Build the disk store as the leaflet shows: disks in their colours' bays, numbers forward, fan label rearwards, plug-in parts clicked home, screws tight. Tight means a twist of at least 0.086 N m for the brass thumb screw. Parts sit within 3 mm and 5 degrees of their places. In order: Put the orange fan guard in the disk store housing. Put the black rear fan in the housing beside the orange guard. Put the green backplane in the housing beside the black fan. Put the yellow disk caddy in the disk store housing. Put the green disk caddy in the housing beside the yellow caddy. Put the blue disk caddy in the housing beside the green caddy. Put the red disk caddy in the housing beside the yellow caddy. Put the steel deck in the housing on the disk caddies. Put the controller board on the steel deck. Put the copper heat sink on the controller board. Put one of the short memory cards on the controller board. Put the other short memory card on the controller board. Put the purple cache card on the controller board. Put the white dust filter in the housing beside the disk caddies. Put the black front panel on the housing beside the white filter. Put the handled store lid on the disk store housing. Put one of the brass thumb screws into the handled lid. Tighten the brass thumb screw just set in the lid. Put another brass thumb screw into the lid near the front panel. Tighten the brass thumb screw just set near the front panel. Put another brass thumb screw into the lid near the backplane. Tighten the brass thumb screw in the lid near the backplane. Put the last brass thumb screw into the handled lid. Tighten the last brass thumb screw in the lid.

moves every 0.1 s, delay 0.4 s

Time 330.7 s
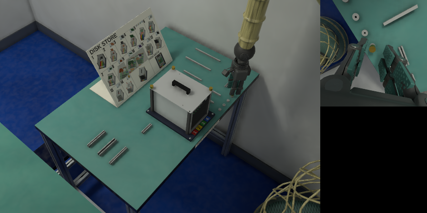C551 R586784510500600499489500599034e596606506

R500512498
R501507499
hold
hold
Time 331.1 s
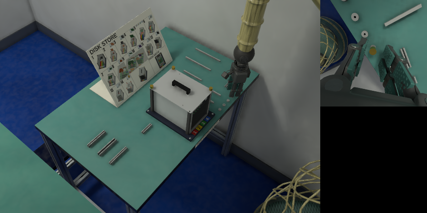C551 R586787510500600500489500599034e592609505

R500499500501500500466
hold
R500500500500500500500
hold
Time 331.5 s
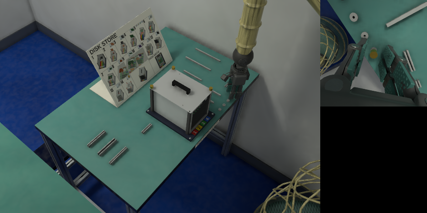C551 R586790510500600500490500599034e590612505

hold
hold
R500490500
R499478499500499500500
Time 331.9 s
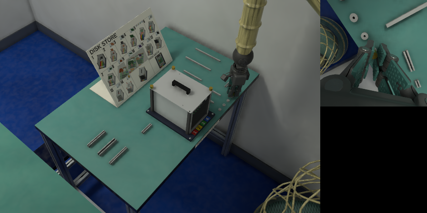C551 R586790510500600500490500599009e589612505

R493467492500495500500
R487461484500490500500
R480458479500486500500
R477458476500484500500
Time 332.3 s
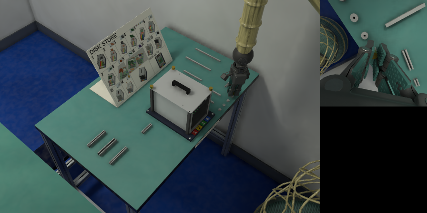C551 R586787510500600500490500599009e591611505

R476459476500483500500
R476460476500482500500
R476460475500482500500
R475460475500483500500
